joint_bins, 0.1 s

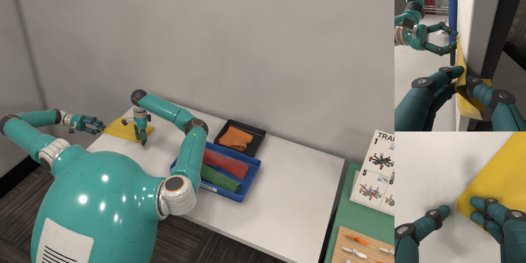R joints 124 18 -72 75 90 -93 38, 479 142 19, 2 2 -100, 69 72 2, 27, tips 0 -23 146, 12 22 147, -12 22 147. L joints 35 89 -30 78 3 79 62, 471 359 8, 20 -98 -7, -1 7 -100, 0, tips 0 7 146, 12 -2 147, -12 -1 147. Torso joints 320. Base. Camera -632 -590 1163, 71 29 -64, 42 -91 5

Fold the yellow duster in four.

128 128 128 127 128 128 128 56 128 128 128 128 128 128 128 128 128 128 128 128 128 128 128 128 0 128 128 128 128 128 128 128 128 128 128 128 128 128
